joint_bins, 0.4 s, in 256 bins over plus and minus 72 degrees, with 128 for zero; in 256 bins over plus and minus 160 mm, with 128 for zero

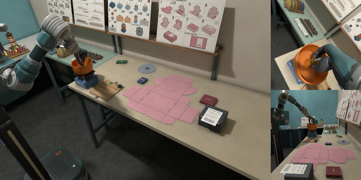R joints 142 28 -146 118 86 -24 59, 515 -46 189, 0 0 -100, 88 48 0, 18, tips 14 30 124, 24 63 125, 6 63 125, -10 43 56, -22 42 51. Torso joints 656. Base. Camera -202 -1170 834, 60 53 -60, 61 -79 -9

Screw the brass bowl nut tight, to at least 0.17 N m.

108 126 160 128 113 59 203 9 128 128 128 128 128 128 128 128 128 128 128 128 128 128 128 127 128 128 128
